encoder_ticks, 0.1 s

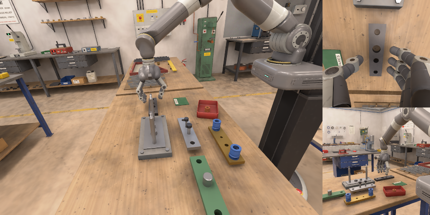R joints -7 49 -3 75 -15 65 -21, 723 65 925, 0 0 -100, 99 13 0, 64, tips 0 -46 176, 30 42 178, 0 42 178, -30 42 178. Torso joints 784. Camera 591 803 1261, 10 -87 -48, -99 -8 -7
1964,2609,2015,2903,1879,2789,1805,64,0,-46,176,30,42,178,0,42,178,-30,42,178,784

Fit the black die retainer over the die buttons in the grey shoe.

1971,2618,2017,2904,1881,2774,1799,64,0,-45,176,30,42,178,0,41,178,-30,42,178,784
